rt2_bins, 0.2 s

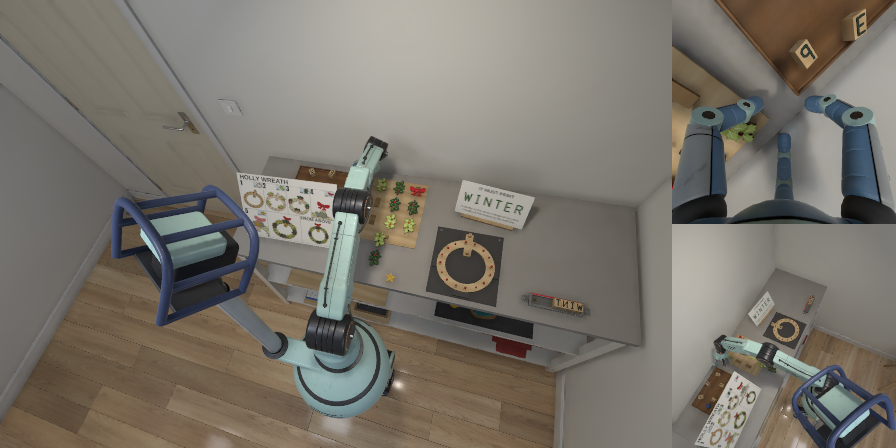R 713 99 927, 18 30 -94, 92 29 27, 54, tips 0 -35 147, 31 18 147, -30 18 147. Base. Camera -186 -269 2266, 41 28 -87, 28 -95 -17

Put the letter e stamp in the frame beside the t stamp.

0 128 128 128 128 128 128 157 128 128 128 128 128 128 128 128 128 128 139 128
